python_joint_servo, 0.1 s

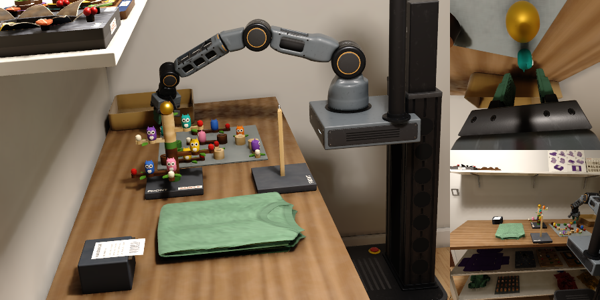R joints 8 65 52 -24 49 62, 710 -153 893, 22 -34 -91, 84 55 0, 41. Torso joints 524. Base. Camera 525 2159 1594, -1 -94 -34, -100 4 -8
arm.servo_j([0.146, 1.136, 0.911, -0.419, 0.850, 1.088])
arm.gripper.move(0.041)
torso.move(0.524)
base.move(0.000, 0.000, 0.000)

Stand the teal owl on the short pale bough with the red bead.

arm.servo_j([0.141, 1.192, 0.860, -0.427, 0.856, 1.118])
